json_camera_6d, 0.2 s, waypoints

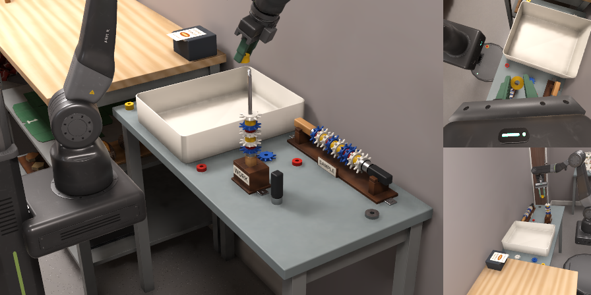R 53 -231 1748, -34 65 68, 59 -42 69, 26. Base. Camera 979, -4 -87 -49
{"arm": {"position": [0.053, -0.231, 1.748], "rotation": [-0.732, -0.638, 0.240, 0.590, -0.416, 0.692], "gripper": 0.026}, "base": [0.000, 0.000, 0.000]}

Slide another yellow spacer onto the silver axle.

{"arm": {"position": [0.056, -0.235, 1.702], "rotation": [-0.731, -0.639, 0.239, 0.588, -0.413, 0.695], "gripper": 0.016}, "base": [0.000, 0.000, 0.000]}
